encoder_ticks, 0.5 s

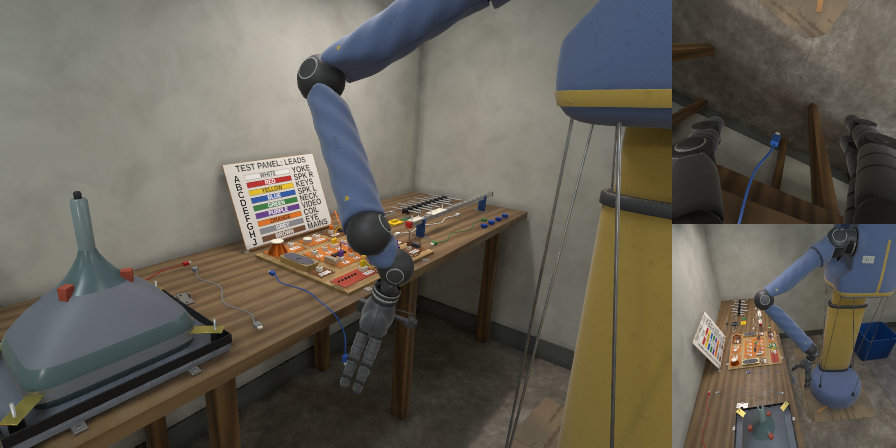R joints 45 55 -111 105 -48 -52 100, 370 -445 643, 5 -30 -95, 83 54 -13, 152, tips 0 -92 177, 15 90 178, -15 90 178. Torso joints 921. Base. Camera 960 195 1232, -59 -75 -29, -78 62 0
2562,2677,789,3240,1506,1458,3188,152,0,-92,177,15,90,178,-15,90,178,921,0,0,2048

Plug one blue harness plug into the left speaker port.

2567,2730,801,3319,1512,1395,3258,132,0,-77,176,15,76,178,-15,75,178,921,0,0,2048
